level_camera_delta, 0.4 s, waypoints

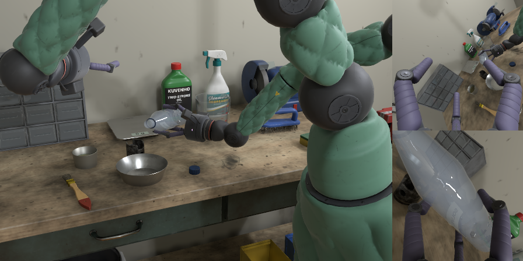R -107 459 1272, -92 -3 39, 11 -98 17, 86. L -224 174 913, 23 7 97, 92 31 -24, 102. Camera 568, 0 36 93, 100 0 0

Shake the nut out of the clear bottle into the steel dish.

R501500496529503493493 L500500500500500500500
